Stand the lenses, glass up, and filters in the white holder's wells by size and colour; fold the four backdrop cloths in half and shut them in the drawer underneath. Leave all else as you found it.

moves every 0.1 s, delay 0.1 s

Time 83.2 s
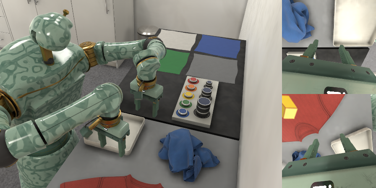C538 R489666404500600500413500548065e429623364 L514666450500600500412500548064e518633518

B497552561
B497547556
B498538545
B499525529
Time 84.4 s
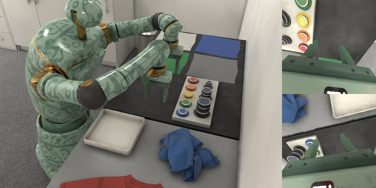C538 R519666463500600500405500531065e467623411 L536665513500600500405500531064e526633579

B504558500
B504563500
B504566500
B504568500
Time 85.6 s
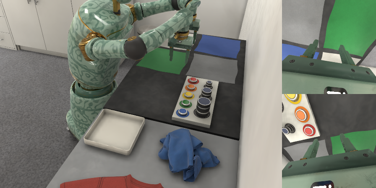C538 R550666539500600500405500531065e497623486 L566666588500600500405500531064e556633654

R499499499 B502531500
B502522501
B501514500
hold
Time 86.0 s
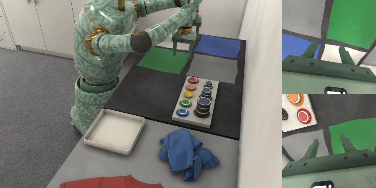C538 R554666550500600500405500531065e503623499 L571665600500600500405500531064e562633667

hold
hold
hold
hold
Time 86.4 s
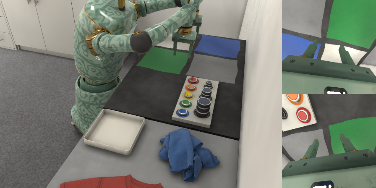C538 R554666550500600500405500531065e503623500 L571665600500600500405500531064e562633668

hold
R506501499 L505501498
R513504498 L513504495
R521507496 L521507491
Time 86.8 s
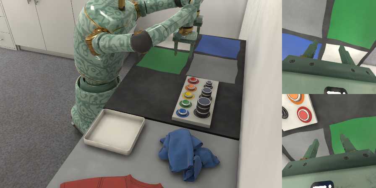C538 R557667550500600500405500531065e504624502 L573666599500600500405500531064e562634667

R527509495 L526509488
R532510494 L531510487
R536511494 L535510486
R537512493 L536511485499501499500
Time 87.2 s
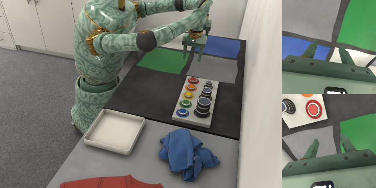C538 R571671548499600500405499531065e511626509 L587671594499600500405499531064e563638658

R537512493 L536512485
R537512494 L535512485e495514464
R535514494 L533514486
R528518495 L526520489
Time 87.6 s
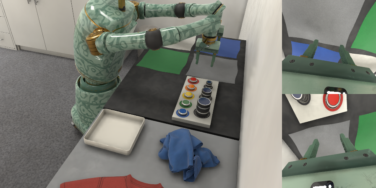C538 R587677545499600501405499531065e519630523 L602677587498600500405499532064e561644642

R520523496 L519524492500500498500
R512524498 L512524495
R505522499 L505522498
R501516500 L501517499
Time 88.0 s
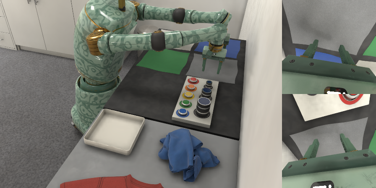C538 R593686544499600501405499531065e522636529 L608686585499600500405499532064e559647635

R500511500 L500512500
R500505500
R499501500 L499501500
hold
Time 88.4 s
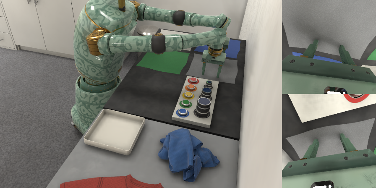C538 R594691544500600500405500531065e523639528 L608691585500600500405500532064e559650636

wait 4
R499499501
hold
hold
hold
L500500500
R499501500 L500501500
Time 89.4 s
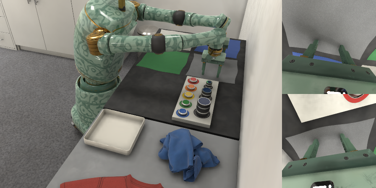C538 R593691544500600500405500532065e522639528 L608691585500600500405500532064e559651636

R499502500 L499502500
R499502500 L499502501
R499502501 L499502501
R499502501500500500497
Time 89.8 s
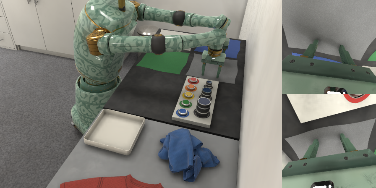C538 R593692544500600500405500531065e522639527 L608692585500600500405500532064e559651637

L500501500
hold
hold
hold
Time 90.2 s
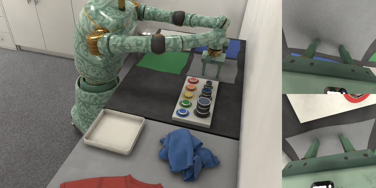C538 R593692544500600500405500531063e522639527 L608693585500600500405500532064e559652636

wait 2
L499500500
R500501500 L499502500
hold
R499501501500500500503
hold
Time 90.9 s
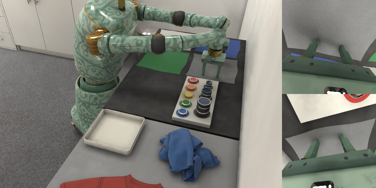C538 R593692544500600500405500531065e522639527 L608693585500600500405500532064e559652636

hold
R500501501500500500497
hold
hold
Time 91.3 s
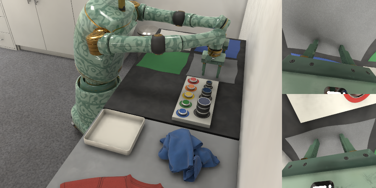C538 R593692544501600500405500531062e522639527 L608693585500600500405500532064e559652636

R500501500500501500493 L500502500500500500490
L500502500500500500490
L500502500500500500494
L500502500500500500504
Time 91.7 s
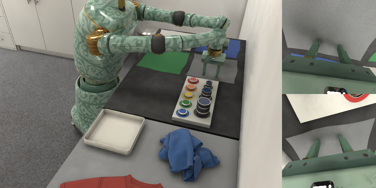C538 R593692544500600500405500532056e522640528 L608693585500600500405500532055e559652636

hold
R499501500500500500493 L499502500500500500490
L499502500500500500490
R500501500
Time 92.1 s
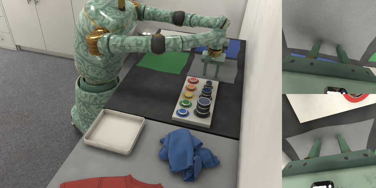C538 R593692544501600500405500532049e522639527 L608693585500600500405500532048e559652636

R500501500499500500503 L500502500500500500503
hold
hold
hold
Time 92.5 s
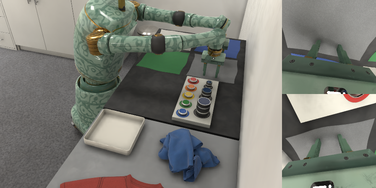C538 R593691544501600500405501532051e522639528 L608693585500600500405500532051e559652636

R499501500500500501490 L500502500500500500490
R499501500500500501490 L500502500500500500490
R500501500500500500500 L500502501500500500504
R500501500500500500503
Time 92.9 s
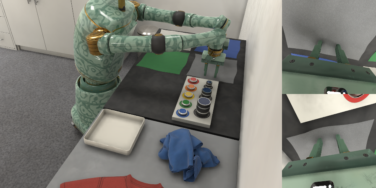C538 R593692544500600500405500532042e523639528 L608693585500600500405500532045e559652636

hold
hold
R499501500500500500495 L499502500500500500490
L499502500500500500490
hold
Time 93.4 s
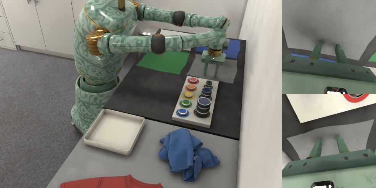C538 R593692544500600500405500532037e522639528 L608693585500600500405500532035e559652636

L500502501500500500503
R500501500500500500493 L500502501500500500495
L500502500500500500490
hold
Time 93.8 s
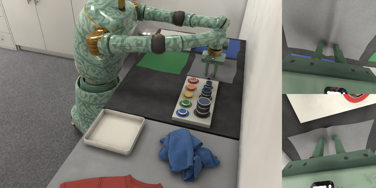C538 R593692544500600500405500532030e522639528 L608693585500600500405500532028e559652636

L500502500500500500504
R500501500500500500493 L500502500500500500496
L500502500500500500490
L500502501500500500490
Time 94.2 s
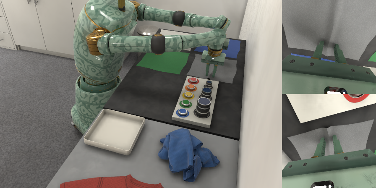C538 R593692544500600500405500532023e522639528 L608693585500600500405500532022e559652636

L500502501500500500503
hold
R500501500500500500494 L500502500501500500491
hold
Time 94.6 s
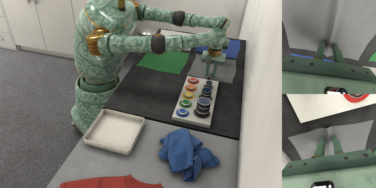C538 R593692544500600500405500532018e522639528 L608693585500600500405500532019e559652636

L500502500500500500490
L500502501500500500503
hold
hold
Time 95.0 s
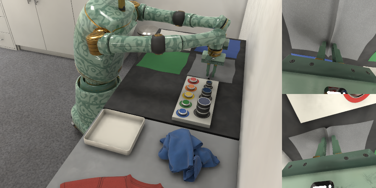C538 R593692544500600500405500532018e522639528 L608693585500600500405500532019e559652636

R499501500500500500493 L500502500500500500491
L500502500500500500491
R500501500
L500502501500500500503
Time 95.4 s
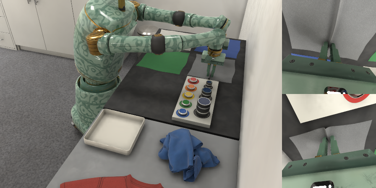C538 R593692544500600500405500532011e522639527 L608693585500600500405500532010e559652636

hold
hold
R500501500500500500496 L499502500500500500494
hold
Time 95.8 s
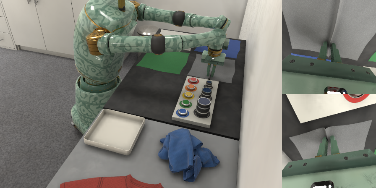C538 R593692544500600500405500532006e522639527 L608693585500600500405500532008e559652636

R500501500500500500504 L500502501500500500504
hold
hold
R499501501499500500495 L500502500501500500495
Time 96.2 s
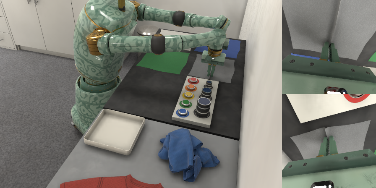C538 R593692544500600500405500532005e522639528 L608693585500600500405500532006e559652637

hold
R500501500 L500502501500500500500
hold
hold
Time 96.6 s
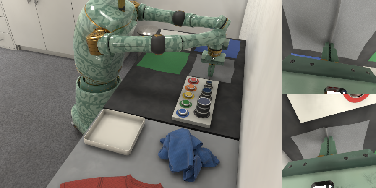C538 R593692544500600500405500532002e522639528 L608693585500600500405500532002e559652636

hold
R500497500 L499498501
R500493500 L499493501
R499486500 L500487500
R499481500 L499482500
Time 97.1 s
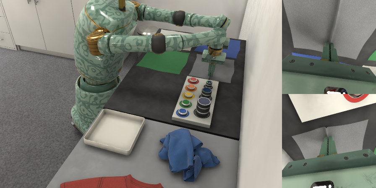C538 R593689544500600500405500532002e522638528 L608690585500600500405500532002e559650636

R499479500 L499479500
R500478500 L500478501
R499477500 L500476500
R499477501 L499476500
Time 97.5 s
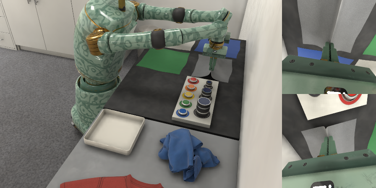C538 R593679544500600500405500532002e522633531 L608681585500600500405500532002e558644634

R499476500 L499477500
R499477500 L499477501
R499478500 L499478501
R500480501 L500480500
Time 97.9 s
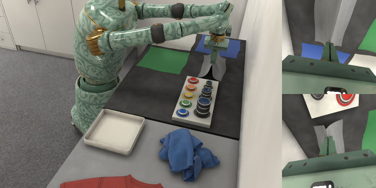C538 R593669544500600500405500531002e522629536 L608671585500600500405500532002e555636630

R500483500e505503533 L500482500
R498486501e505507538 L499485501e485482483
R497492501e503506525 L498490501e493490493
L499493501e500497501
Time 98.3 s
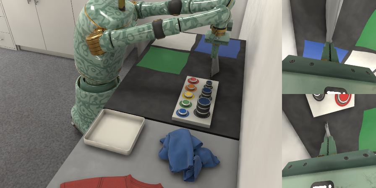C538 R593664544501600500405501531002e524630549 L608665585500600500405500532002e550629624

Le500500502
hold
hold
hold
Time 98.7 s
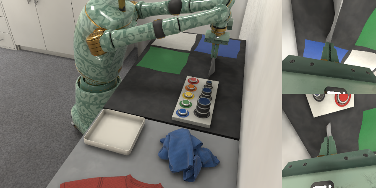C538 R593664544500600500405501531002e524630550 L608664585500600500405500532002e550629624

hold
hold
hold
hold
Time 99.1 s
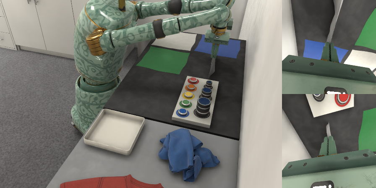C538 R593664544500600500405501531002e524630550 L608664585500600500405500532002e550629624

hold
hold
hold
R499499501e499496501
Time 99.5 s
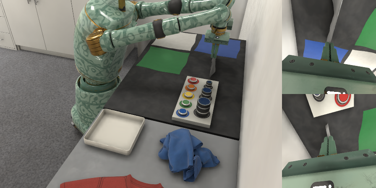C538 R593664544500600500405501531002e524630550 L608664585500600500405500532002e550629624

Re498495501
R499499500e499497501 L499498500
R500500500e499496491 L498499500e504504504
R499501502e497500465 L497501500e510512512
